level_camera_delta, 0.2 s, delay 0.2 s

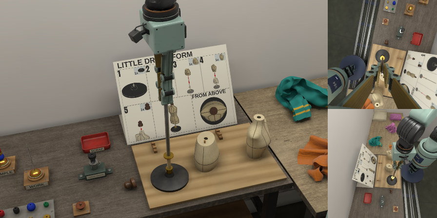R -25 671 990, 0 100 0, -33 0 94, 11. Camera 1009, -3 59 81, 100 4 0

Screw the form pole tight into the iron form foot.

R500500500500576500489
